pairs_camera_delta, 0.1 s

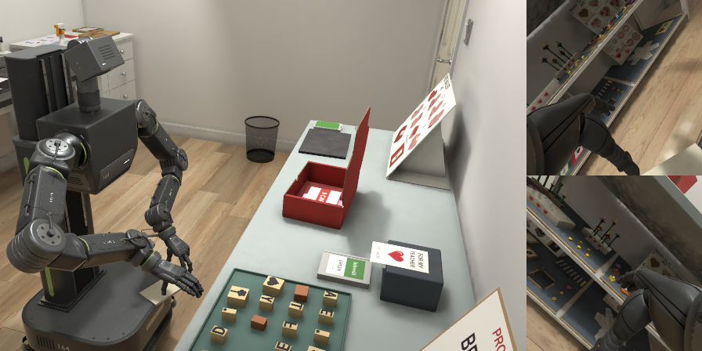R -231 334 1325, 22 90 38, 95 -12 -28, 81, tips 12 -19 100, 18 97 100, 3 97 101, -11 98 98, -24 94 81. L -306 329 1661, -2 91 42, -82 -26 51, 81, tips 13 10 103, 20 -89 104, 5 -89 106, -8 -32 58, -18 -32 52. Base. Camera 1430, 5 -90 -44

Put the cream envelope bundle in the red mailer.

R: thumb thumb_x=+0 thumb_y=+0 thumb_z=-1 index index_x=+0 index_y=+0 index_z=-1 middle middle_x=+0 middle_y=-1 middle_z=+1 ring ring_x=+0 ring_y=+0 ring_z=+0 little little_x=+0 little_y=+1 little_z=-1 | L: position x=+1 y=+0 z=+4 rotation rx=+0.1 ry=-2.8 rz=+0.7 grip=-5 thumb thumb_x=+0 thumb_y=-8 thumb_z=+1 index index_x=+0 index_y=+7 index_z=+1 middle middle_x=+0 middle_y=+6 middle_z=-1 ring ring_x=+0 ring_y=-1 ring_z=-3 little little_x=+0 little_y=+0 little_z=-2 | base forward=+0 left=+0 turn_left=+0.0
